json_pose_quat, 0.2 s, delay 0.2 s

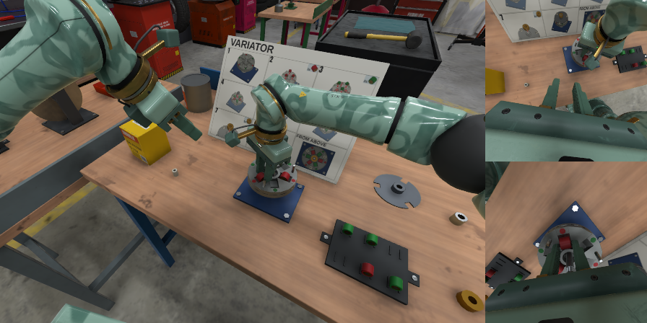R 485 47 108, -1 2 -100, 72 70 0, 25. L 423 195 268, 39 -32 -86, -64 -77 -1, 27. Base. Camera 120 19 520, 68 16 -72, 23 -97 0
{"right": {"position": [0.485, 0.047, 0.108], "rotation": [0.010, -0.389, -0.921, -0.005], "gripper": 0.025}, "left": {"position": [0.423, 0.195, 0.268], "rotation": [0.086, 0.908, -0.329, 0.246], "gripper": 0.027}, "base": [0.000, 0.000, 0.000]}

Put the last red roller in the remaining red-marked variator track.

{"right": {"position": [0.480, 0.040, 0.147], "rotation": [0.010, -0.409, -0.912, -0.005]}}
